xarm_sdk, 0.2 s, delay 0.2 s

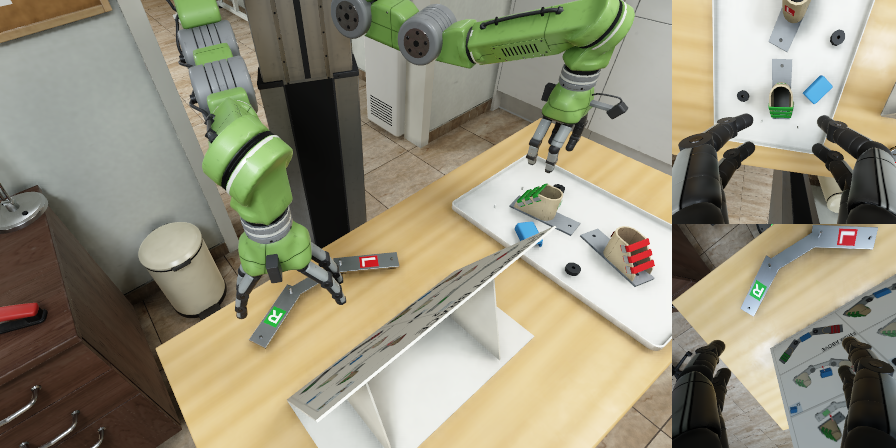R 632 -66 208, 0 0 -100, 0 100 0, 126, tips 18 -74 147, 18 74 147, -18 74 147, -18 -74 147. L 355 476 176, 0 0 -100, 62 -78 0, 71, tips 18 44 147, 18 -43 147, -18 -43 147, -18 43 147. Base. Camera 988 15 713, -69 0 -72, 11 99 -10
right.set_servo_cartesian([632.0, -65.7, 207.7, -179.9, -0.2, 180.0])
right.set_gripper_position(850)
right.move_thumb(18.4, -73.8, 146.7)
right.move_index(18.4, 73.6, 146.7)
right.move_middle(-18.4, 73.6, 146.7)
right.move_ring(-18.4, -73.7, 146.7)
left.set_servo_cartesian([354.8, 476.4, 176.4, 179.8, 0.0, 38.5])
left.set_gripper_position(478)
left.move_thumb(18.4, 44.4, 147.0)
left.move_index(18.4, -42.5, 146.9)
left.move_middle(-18.4, -42.5, 146.9)
left.move_ring(-18.4, 42.5, 146.9)
base.move(0.0, 0.0, 0.0)

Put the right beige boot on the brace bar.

right.set_servo_cartesian([632.2, -65.5, 203.3, -180.0, -0.1, 180.0])
left.set_servo_cartesian([355.0, 477.0, 171.8, 179.8, 0.0, 38.4])
left.set_gripper_position(445)
left.move_thumb(18.4, 40.7, 147.0)
left.move_index(18.4, -40.5, 146.9)
left.move_middle(-18.4, -40.5, 146.9)
left.move_ring(-18.4, 40.5, 146.9)
